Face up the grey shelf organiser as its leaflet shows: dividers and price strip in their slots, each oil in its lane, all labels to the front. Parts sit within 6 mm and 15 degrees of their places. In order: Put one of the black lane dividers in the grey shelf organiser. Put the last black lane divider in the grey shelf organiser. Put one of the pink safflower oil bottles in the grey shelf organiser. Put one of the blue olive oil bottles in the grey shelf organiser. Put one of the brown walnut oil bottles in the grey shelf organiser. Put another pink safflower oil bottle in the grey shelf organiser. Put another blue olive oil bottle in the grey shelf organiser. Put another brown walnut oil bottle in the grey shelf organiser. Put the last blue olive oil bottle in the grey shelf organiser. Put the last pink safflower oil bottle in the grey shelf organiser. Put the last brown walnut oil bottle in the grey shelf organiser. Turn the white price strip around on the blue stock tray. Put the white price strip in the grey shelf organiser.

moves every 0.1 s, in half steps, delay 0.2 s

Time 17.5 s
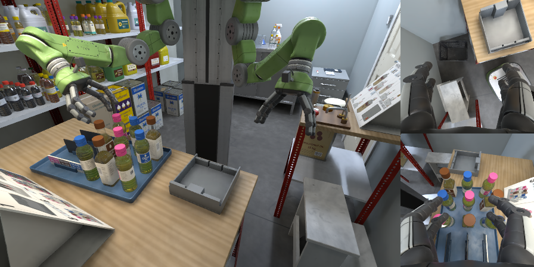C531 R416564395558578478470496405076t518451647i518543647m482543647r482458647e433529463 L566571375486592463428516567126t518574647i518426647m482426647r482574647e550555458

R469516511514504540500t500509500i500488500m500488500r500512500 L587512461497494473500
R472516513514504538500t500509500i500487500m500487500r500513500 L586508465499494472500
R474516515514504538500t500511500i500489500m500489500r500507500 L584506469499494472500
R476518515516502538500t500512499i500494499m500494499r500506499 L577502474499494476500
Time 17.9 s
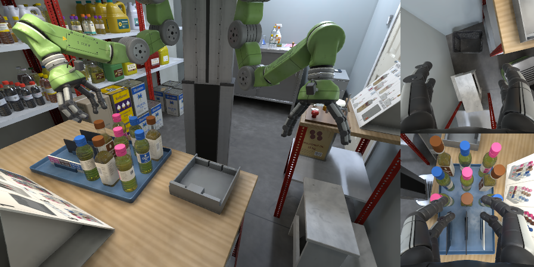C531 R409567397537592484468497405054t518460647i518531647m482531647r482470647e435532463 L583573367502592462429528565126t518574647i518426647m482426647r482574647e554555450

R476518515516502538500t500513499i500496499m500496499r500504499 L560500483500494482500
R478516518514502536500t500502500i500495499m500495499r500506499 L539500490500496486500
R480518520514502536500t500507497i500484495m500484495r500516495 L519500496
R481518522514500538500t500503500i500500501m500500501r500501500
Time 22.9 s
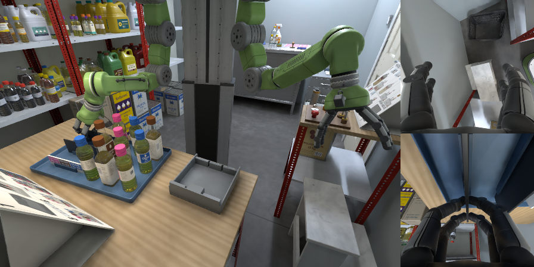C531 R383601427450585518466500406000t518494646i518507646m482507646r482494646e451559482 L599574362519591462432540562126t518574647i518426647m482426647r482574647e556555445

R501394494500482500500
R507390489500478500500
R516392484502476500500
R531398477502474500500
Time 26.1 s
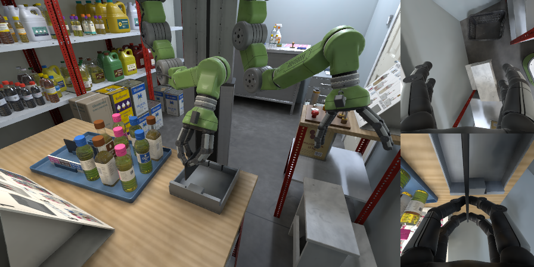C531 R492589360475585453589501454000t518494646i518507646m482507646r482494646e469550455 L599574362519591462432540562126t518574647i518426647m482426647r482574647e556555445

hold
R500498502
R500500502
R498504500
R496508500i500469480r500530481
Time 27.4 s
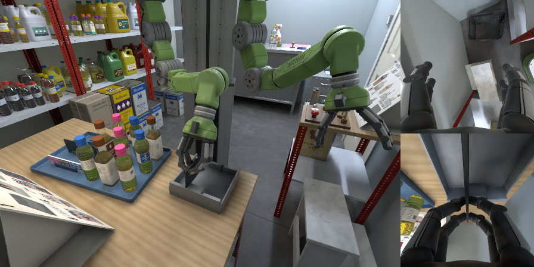C531 R492595359475585453589500454000t518494646i518507646m482507646r482494646e468550455 L599574362519591462432540562126t518574647i518426647m482426647r482574647e556555445

R498510502
R498510502
R498510502
R498510502
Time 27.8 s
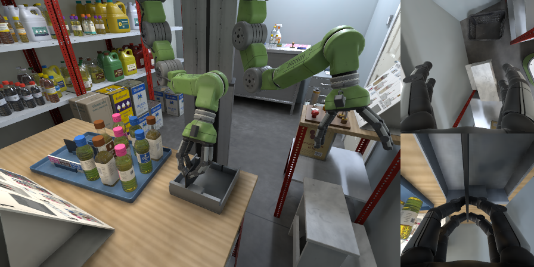C531 R492597359475585452589500454000t518494646i518507646m482507646r482494646e468550455 L599574362519591462432540562126t518574647i518426647m482426647r482574647e556555445

R498510502
R500510502500500500500
R500510502
R498510502
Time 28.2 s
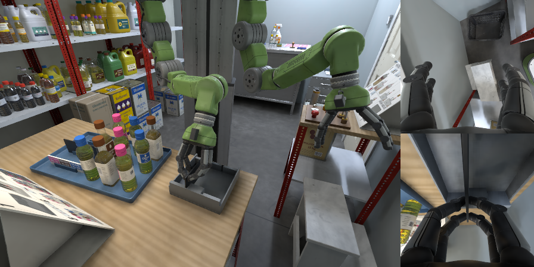C531 R492600359475585453589500454000t518494646i518507646m482507646r482494646e468551455 L599574362519591462432540562126t518574647i518426647m482426647r482574647e556555445

R498510502
R498510502
R500510502
R498508502
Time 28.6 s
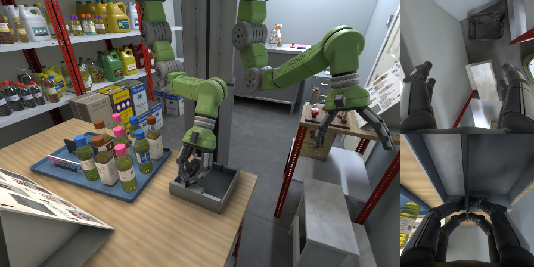C531 R492602359475585453589500454000t518494646i518507646m482507646r482494646e468551455 L599574362519591462432540562126t518574647i518426647m482426647r482574647e556555445

hold
hold
R498500502t500511495i500483492m500484492r500516492
Rt500499500i500499500m500499500r500501500
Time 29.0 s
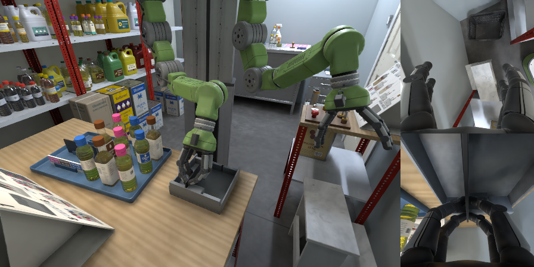C531 R492603359475585453589500454000t518494646i518507646m482507645r482493646e468551455 L599574362519591462432540562126t518574647i518426647m482426647r482574647e556555445

Ri500501500m500501500r500499500
Rt500499500i500501500m500502500r500499500
Rt500499499i500502499r500499499
Rt500498499i500502499m500503500r500498499
Rt500494500i500506500m500507501r500494500
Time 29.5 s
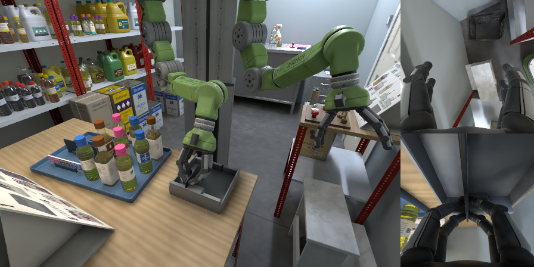C531 R492603359475585453589500454002t518491646i518509646m482509646r482491646e468551455 L599574362519591462432540562126t518574647i518426647m482426647r482574647e556555445

R500498502m500508501r500494500
Rt500496501m500509502
Rm500508502
hold
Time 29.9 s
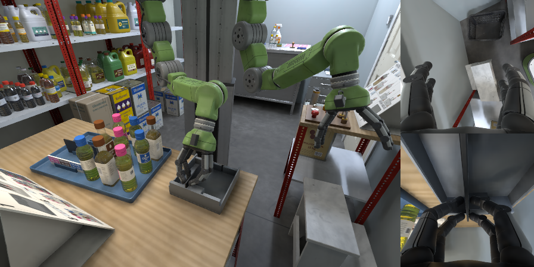C531 R492603359475585453589500454013t518486646i518515646m482514646r482486646e468551455 L599574362519591462432540562126t518574647i518426647m482426647r482574647e556555445

Rm500505501
Rm500504501
hold
R498492502t500494500i500506500m500509501r500495501
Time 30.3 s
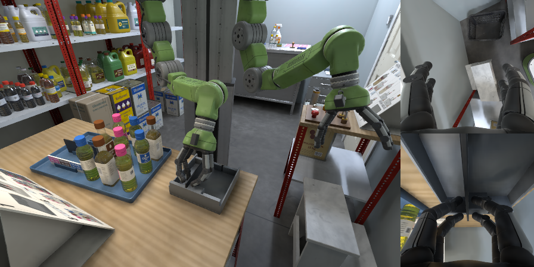C531 R492603359475584453589500454015t518485646i518515646m482518646r482484646e468551455 L599574362519591462432540562126t518574647i518426647m482426647r482574647e556555445

R498478502
R498452502500502498500m500504500
R498426504502506498500m500498499r500498500
R491408505502512496500m500496499
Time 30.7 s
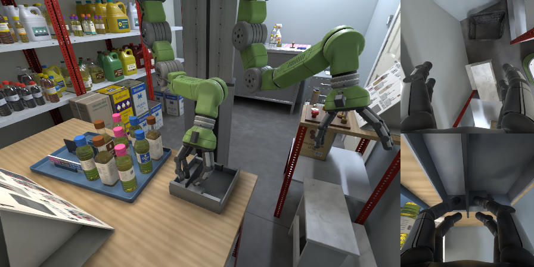C531 R492599359476585453589500454025t518479646i518521646m482525647r482480647e468551455 L599574362519591462432540562126t518574647i518426647m482426647r482574647e556555445

R483400508503516494500
R468400515505520494500m500498500
R454404519505524494500
R437416527505526494500
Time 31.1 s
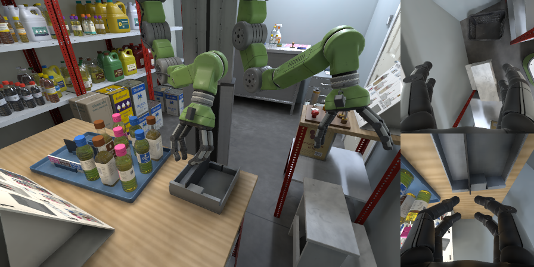C531 R489579361474586457584497445027t518479646i518521646m482522646r482479647e469547453 L599574362519591462432540562126t518574647i518426647m482426647r482574647e556555445

R422430534505526494500
R411448538507528493500
R405466542507530493500
R401480543505532494500
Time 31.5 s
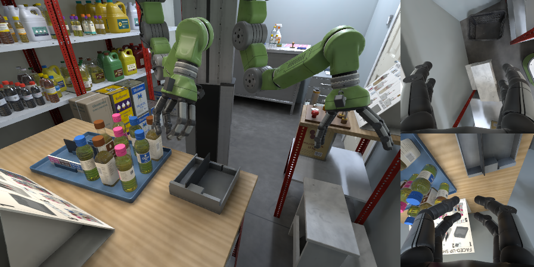C531 R474565367472589464572495431027t518479646i518521646m482521646r482479647e465543453 L599574362519591462432540562126t518574647i518426647m482426647r482574647e556555445

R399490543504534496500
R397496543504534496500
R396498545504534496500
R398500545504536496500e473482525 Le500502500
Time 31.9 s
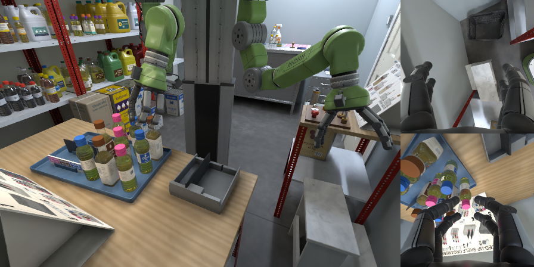C531 R453562376469591474554495416027t518479646i518521646m482521646r482479647e458542458 L599574362519591462432540562126t518574647i518426647m482426647r482574647e556555445

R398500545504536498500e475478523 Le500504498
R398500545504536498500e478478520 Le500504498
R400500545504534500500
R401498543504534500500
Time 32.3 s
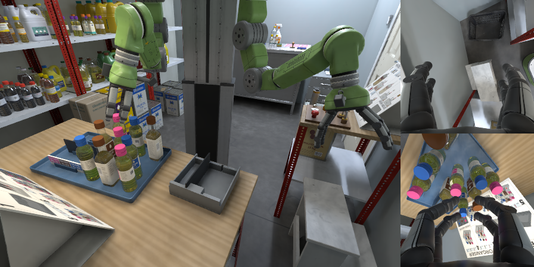C531 R432562385466593485531496405027t518479646i518521646m482521646r482479647e452538463 L599574362519591462432540562126t518574647i518426647m482426647r482574647e556556445

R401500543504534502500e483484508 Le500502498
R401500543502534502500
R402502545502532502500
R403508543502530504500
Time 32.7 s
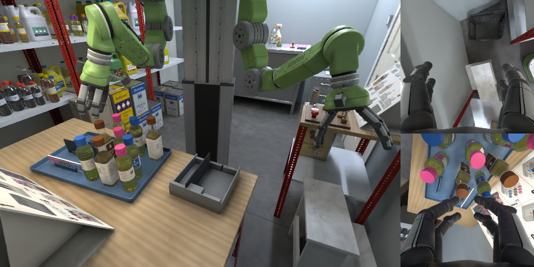C531 R411562394464593496507498400027t518479646i518521646m482521646r482479647e448536466 L599574362519591462432540562126t518574647i518426647m482426647r482574647e557556445

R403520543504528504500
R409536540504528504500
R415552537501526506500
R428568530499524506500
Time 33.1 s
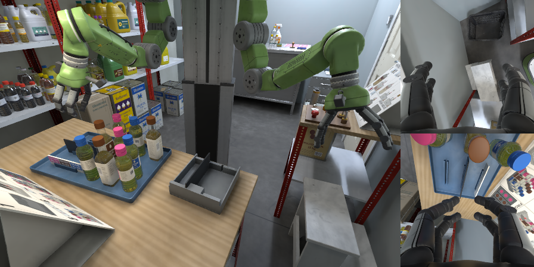C531 R391567403463593505486500401027t518479646i518521646m482521646r482479647e444537465 L599574362519591462432540562126t518574647i518426647m482426647r482574647e557556445

R443584524499522506500
R462588518501518506500
R479584512501514506500
R489570505500508504500
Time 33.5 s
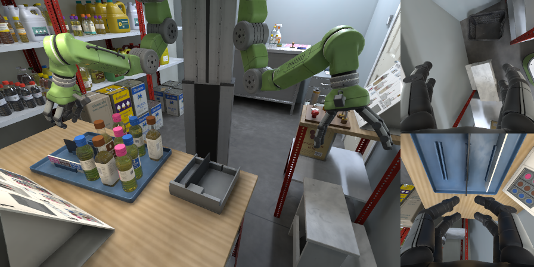C531 R379583408461591513470501405027t518479646i518521646m482521646r482479647e441542465 L599574362519591462432540562126t518574647i518426647m482426647r482574647e557556445

R496550502498504502500
R500530500
R502512500
hold
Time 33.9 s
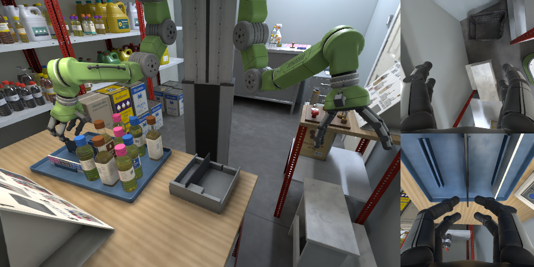C531 R377594409461591515466500406027t518479646i518521646m482521646r482479647e441545465 L599574362519591462432540562126t518574647i518426647m482426647r482574647e557556445

hold
hold
R500508502t500505500i500496500m500495500r500505500
R500520502
R500532502t500505500i500496500m500495500r500505500e500514500
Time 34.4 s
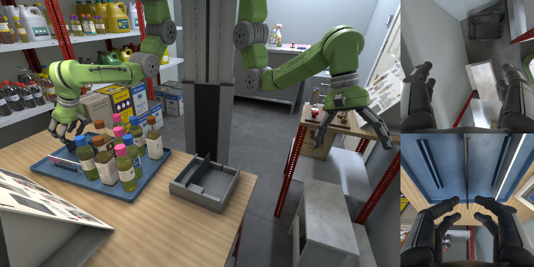C531 R377595409460591514466500406026t518479646i518521646m482521646r482479647e441545466 L599574362519591462432540562126t518574647i518426647m482426647r482574647e557556445

R500536502t500505500i500496500m500495500r500505500e500514500 Le498492502
R502532502t500505500i500496500m500495500r500505500e502514500
R500522500t500505500i500496500m500495500r500505500e502506500
R502514504t500505500i500496500m500495500r500505500e502506500
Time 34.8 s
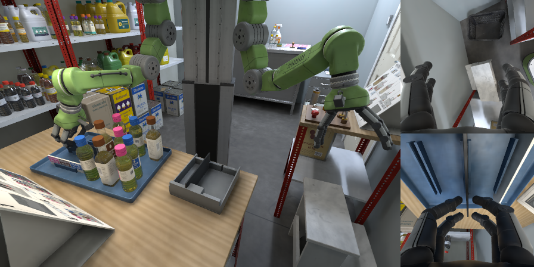C531 R377601409460591514466500406014t518486646i518516646m482515647r482486647e442548466 L599574362519591462432540562126t518574647i518426647m482426647r482574647e556555445

Rt500505500i500496500m500495500r500505500e500500500
Rt500505500i500496500m500495500r500505500
Rt500501500i500496500m500498500r500505500
Rt500499499i500496500m500500499r500501499
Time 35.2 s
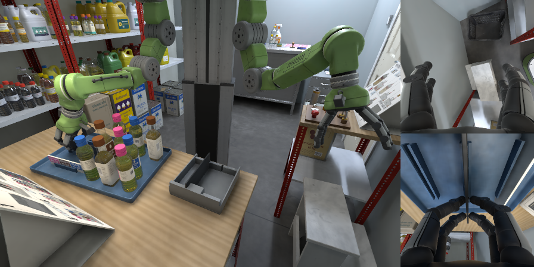C531 R377604409460591514466500406003t518492647i518511646m482510647r482492647e442548466 L599574362519591462432540562126t518574647i518426647m482426647r482574647e556555445

Rt500501499i500499500m500497499r500502499
Rt500511495i500488494m500485493r500514493
Rt500519491i500477487m500473486r500527485
Rt500524487i500469480m500466479r500534478
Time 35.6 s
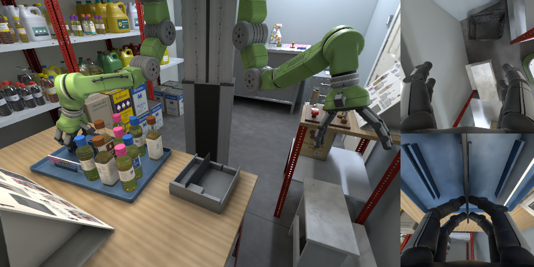C531 R377604409460591514466500406000t518493646i518509646m482509647r482493647e442548466 L599574362519591462432540562126t518574647i518426647m482426647r482574647e556555445

hold
R500496502t500522487r500532479
R500484500m500466479
R500464500
R500438500500496500500
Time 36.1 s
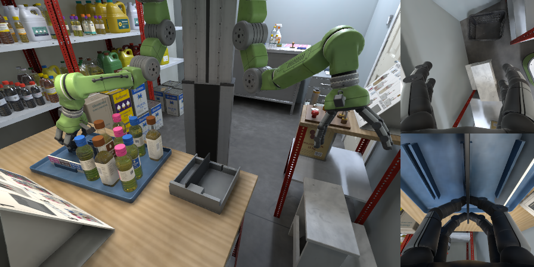C531 R377603409460591514466500406000t518495646i518508646m482508646r482494646e442548466 L599574362519591462432540562126t518574647i518426647m482426647r482574647e556555445

R498416498500490500500
R498400498500486500500
R498392498500482500500
R503390494500480500500
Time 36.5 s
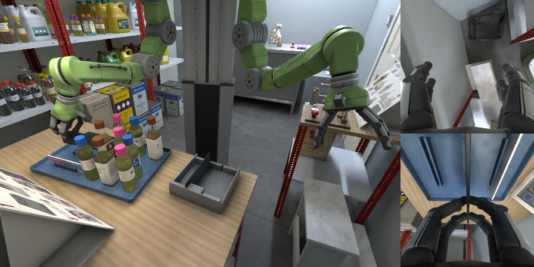C531 R377587408459591511472499404000t518495646i518508646m482508646r482494646e442545466 L599574362519591462432540562126t518574647i518426647m482426647r482574647e556555445

R511392491502478500500
R532402483502476500500
R555416476502474500500
R576442466500474498500
